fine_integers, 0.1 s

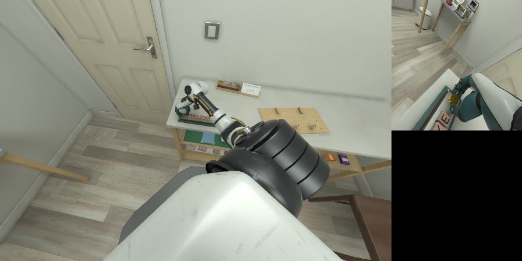R 485 -353 40, -1 -1 -100, 69 72 -1, 20, tips 14 30 124, 24 66 125, 6 64 125, -10 40 61, -21 39 55. Base. Head -43 58. Camera 44 -52 708, 38 -35 -85, -68 -73 0
48469,-35329,4012,-11718,-29114,134,2005,1377,2974,12379,2401,6565,12509,611,6394,12464,-959,3981,6100,-2066,3936,5509,0,0,0,-7464,10176

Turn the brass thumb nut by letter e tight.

48436,-35236,4098,-18264,-25550,18,544,1668,4265,11964,2273,5796,12311,596,5756,12244,-964,3986,5894,-2064,3934,5334,-9,-11,-2,-7473,10174
